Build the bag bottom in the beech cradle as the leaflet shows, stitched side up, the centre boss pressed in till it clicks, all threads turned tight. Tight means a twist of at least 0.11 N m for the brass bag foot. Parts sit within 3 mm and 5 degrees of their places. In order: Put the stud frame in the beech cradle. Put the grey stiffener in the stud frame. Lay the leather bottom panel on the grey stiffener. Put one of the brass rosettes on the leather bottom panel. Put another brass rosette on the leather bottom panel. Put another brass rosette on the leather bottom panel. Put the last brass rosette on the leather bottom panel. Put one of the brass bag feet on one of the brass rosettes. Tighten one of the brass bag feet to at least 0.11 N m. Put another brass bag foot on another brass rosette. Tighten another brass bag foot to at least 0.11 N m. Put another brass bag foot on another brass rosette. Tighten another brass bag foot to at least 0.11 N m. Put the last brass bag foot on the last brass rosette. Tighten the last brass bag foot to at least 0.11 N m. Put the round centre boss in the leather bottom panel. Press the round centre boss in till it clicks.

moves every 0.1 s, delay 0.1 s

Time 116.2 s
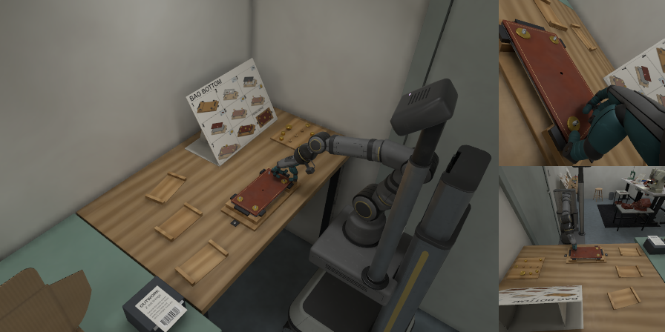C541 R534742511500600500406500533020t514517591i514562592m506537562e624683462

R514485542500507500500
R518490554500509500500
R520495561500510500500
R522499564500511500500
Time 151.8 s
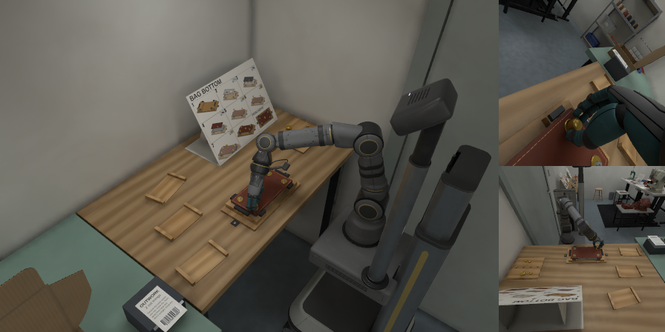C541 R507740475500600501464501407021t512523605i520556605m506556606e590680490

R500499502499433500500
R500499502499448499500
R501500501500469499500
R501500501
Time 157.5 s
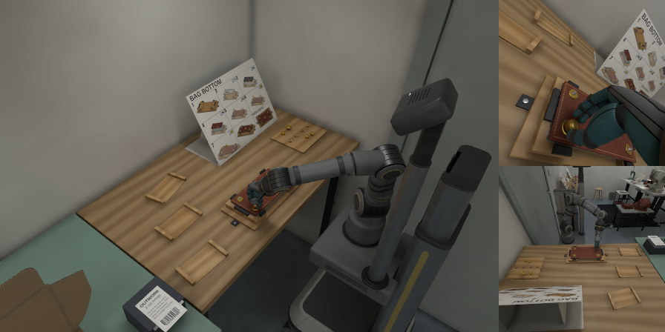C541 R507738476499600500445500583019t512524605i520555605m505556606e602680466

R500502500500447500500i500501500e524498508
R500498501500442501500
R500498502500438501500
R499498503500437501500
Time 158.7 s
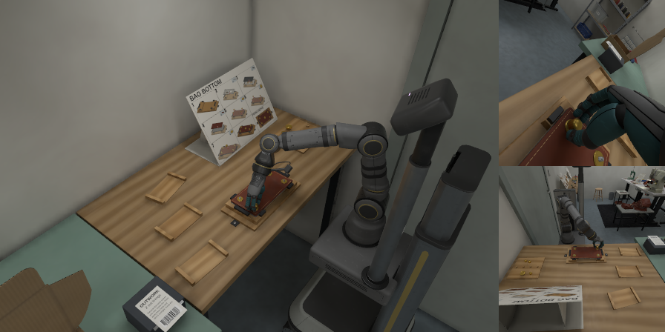C541 R507740475500600501453501411020t512523605i520556605m505556605e593679488

R501499502499433500500
R500499502499438500500
R500499502500456499500
hold
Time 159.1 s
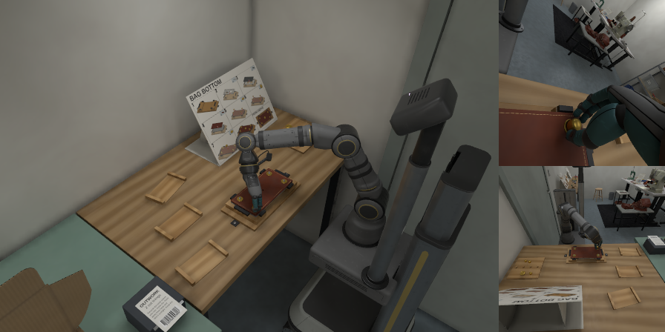C541 R507740475499600500527500404021t512523605i520556605m505556605e575687495

hold
R501500501500498500500
hold
hold
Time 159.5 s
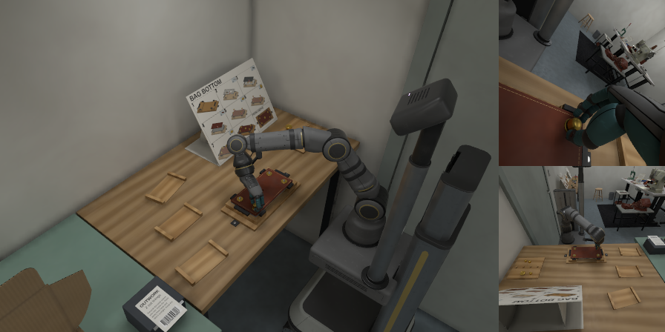C541 R507740476500600500546500411021t512523605i520556605m505556605e570691496

Rt500501500
R501499501500501500500t500506500i500495500m500496500
R501499501500502500500
R501499501500504500500t500505500i500495500m500496500
R500499500499506500500t501500500i500495500m500496500
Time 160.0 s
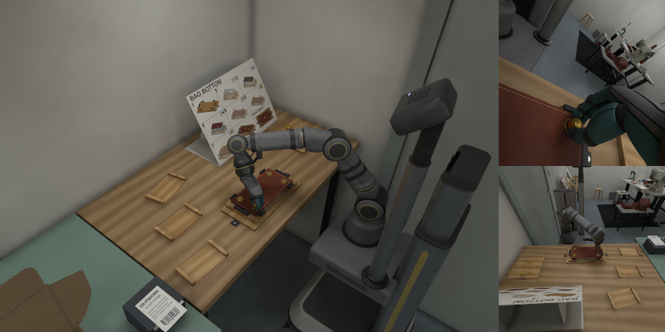C541 R507740476500600500545500411014t512526605i520552605m505553605e570691496

R500499500499509500500i500499499m500496500
R500499501500513500500t501502499i500499499m500499500
R500500501500525500500t501510498i500497499m500499499
R501500501500537500500t501514496i499494499m500497498
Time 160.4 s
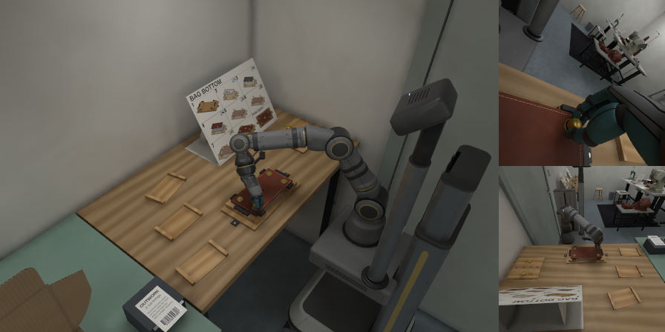C541 R507740475500600500535500406013t512525605i520551605m505551605e572689496

R501499501500551500500t501517495i499492498m500495497
R501499500500560500500t502515495
R500499500500566500500m499495498
R500499500500568500500t504515495
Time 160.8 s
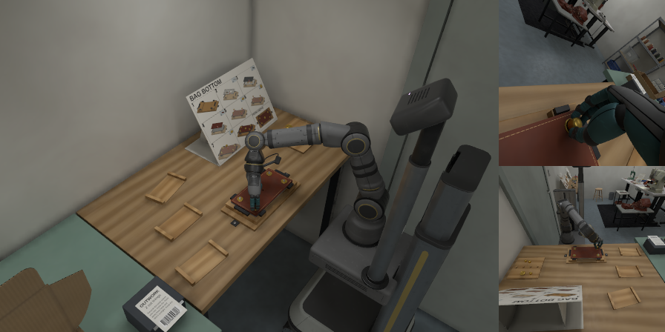C541 R507740476500600500479500402009t510528604i521549605m506550604e584683493

R500499500500568500500t505515495i498494498
R500499500500568501500
R500499500500567501500
R500499500500567501500e534500472
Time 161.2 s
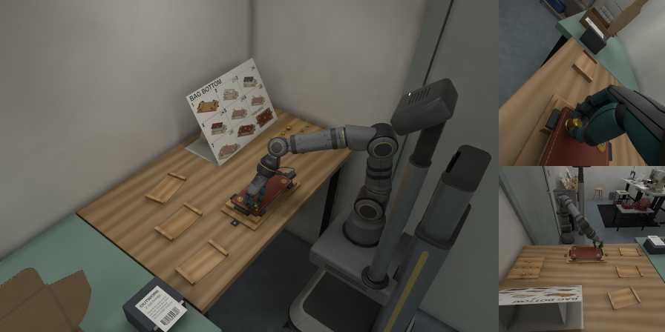C541 R507740476501600500416501445009t511528604i521550605m505550604e601678484

R500498500500566501500e523503466
R499498500500565501500
R499499500501566501500e499508458
R499498500501567501500
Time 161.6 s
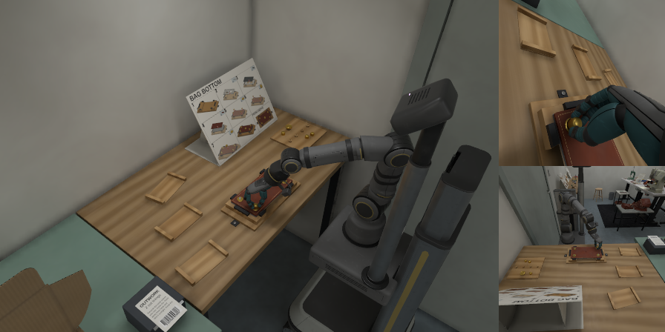C541 R508740476501600499401501517009t511529604i521550605m504550605e610678474

R499498500501569501500i498492497e476515451
R499498500501569500500e465517456
R499499501501570500500e454519464
R499500501501570499500e447525468
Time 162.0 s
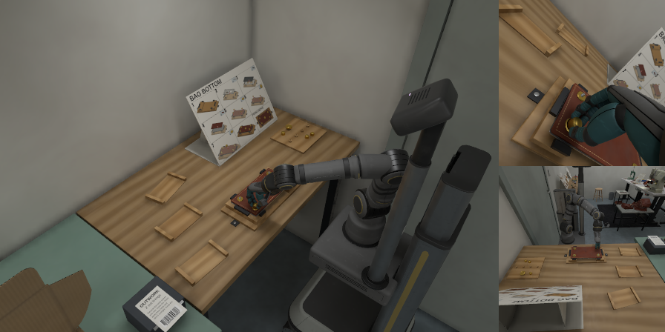C541 R507740475500600499441501581009t511529604i521550605m504550605e605682459

R499499501501570499500
R500500501500568499500
R500501500500551499500
R500500501500530499500
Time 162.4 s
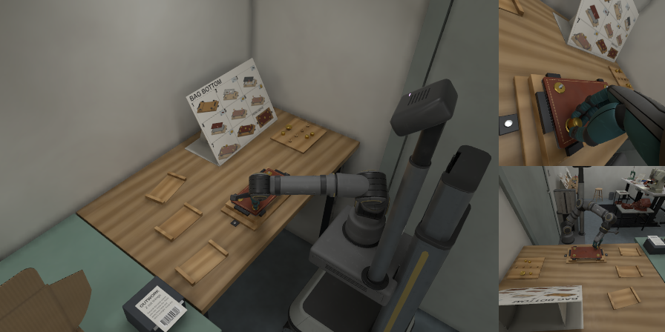C541 R507740476499600500515500599009t511529604i520550605m504550605e587692448

hold
hold
Rt506514495
hold
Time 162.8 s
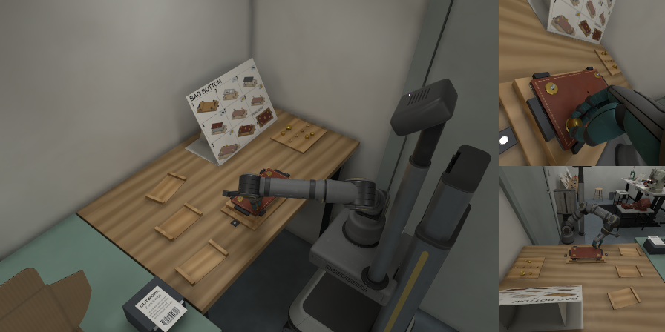C541 R507740476500600500532500595009t511529604i520550605m504550605e580697446

R500498501500499500500t503509498i499495499m500497499
R500498501500497500500t500502500i500499500m500499500
R500498501500493500500t499499500i500501500m500501500
R500499501499487500500t500499500m500502500
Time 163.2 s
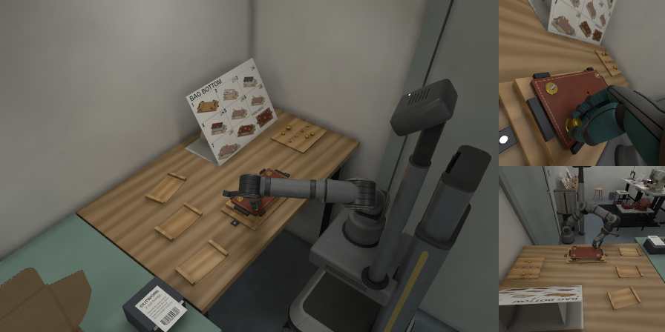C541 R507740476500600500530500595011t511527605i521551606m504550605e580697446

R500499501499477500500t500499499i500502499m500503499e522483507
R500499501500462500500t500498500i500503500m500503500
R500498501500449501500t500497500i500504500m500504500e545463533
R501498501500440501500t500497499m500502500
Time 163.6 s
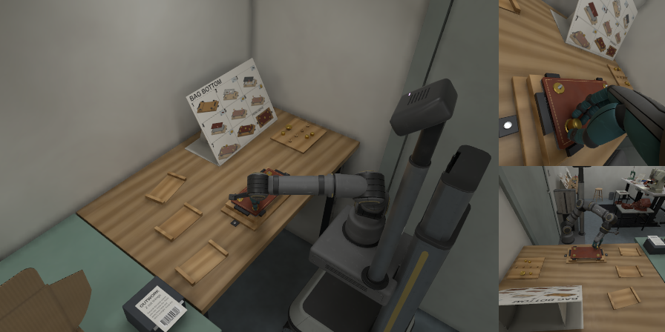C541 R507740476500600500501500600016t511525605i521553605m504554605e586692448

R501499501500439500500t500498500m500501500
R500503499500445500500t501499500e534474562
R499506499500452499500m501500500e527487538
R499505499500455499500i499500500e524495515
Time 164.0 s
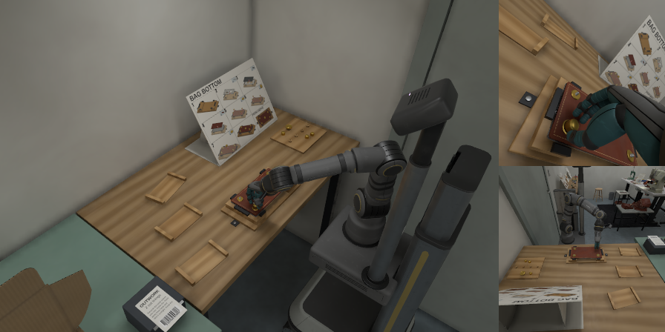C541 R507739476500600500440500580021t511523604i521556605m504555605e601680466

R500502500500450500500m501500501e524498505
R500499501500443501500t501500500
R500498502500439501500
R500498503500437501500
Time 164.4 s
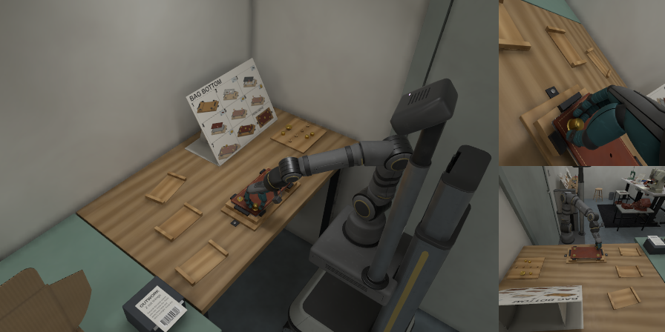C541 R507740475501600500406501533021t512523605i520556605m505555606e609679471

R499499503500436501500
R499499502499434501500
R498499502499433501500
R499498501499432501500
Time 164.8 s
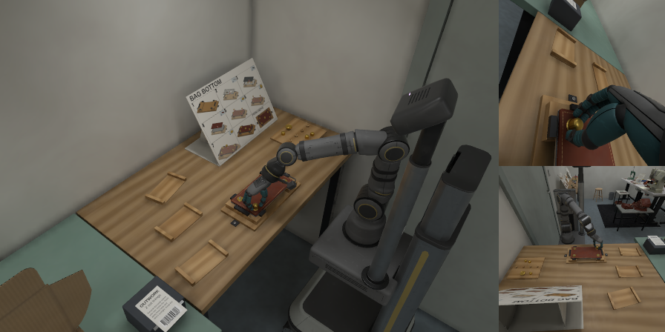C541 R508740475502600501407502463021t513522605i520556605m506555606e608677480

R499498501499432501500
R500498501498432501500
R500499501498433500500
R500499502499433500500
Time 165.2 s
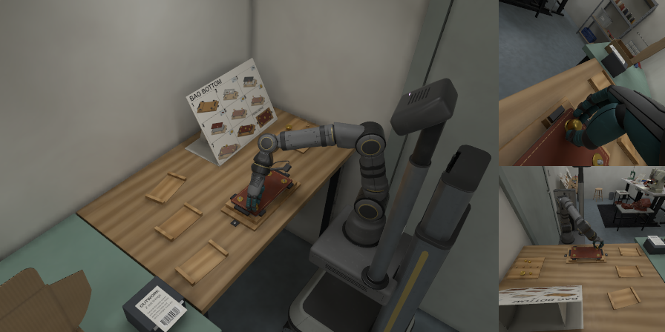C541 R507740475500600501459501409021t513522605i520556605m506555606e593679488

R500499502499433500500
R501499502499435500500
R501500502499452499500
R500500502500473499500
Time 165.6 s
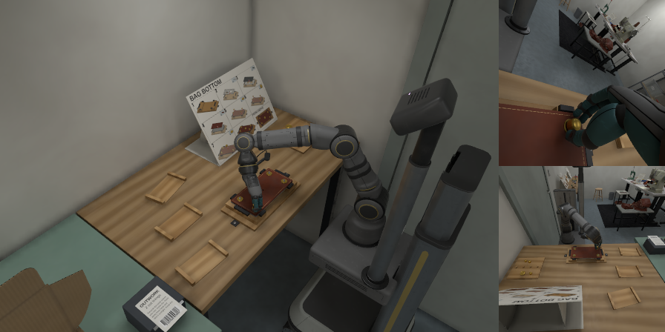C541 R507740475499600500532500405021t513522605i520556605m506555606e576687495

hold
hold
hold
hold
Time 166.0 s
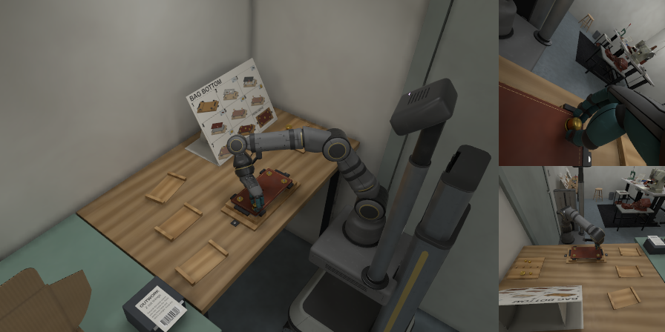C541 R507740476500600500546500411021t513522605i520556605m506555606e570691496

R501499501500501500500t500505500i500495500m500494500
R501499500500502500500
R501499500500504500500t500505500i500495500m500494500
R500499501500506500500t500501500i500494500m500494500
R500499501500509500500t500502499i500499499m500498499
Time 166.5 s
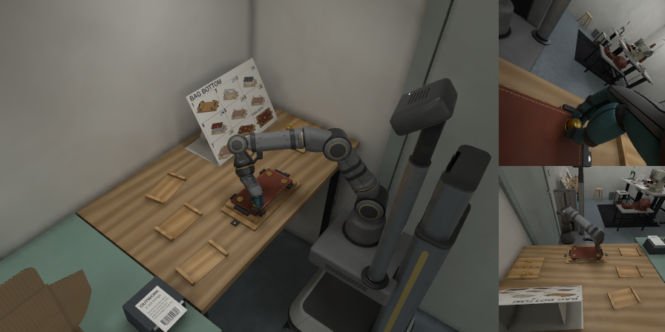C541 R507740475500600500544500410013t513525605i520551606m506550606e570690496

R500499501500513500500t500508498i500497499m500497498
R500500501500524501500t501513496i499496498m499495497
R501499501500537500500t502515496i499493498m499494497
R501499501500551500500
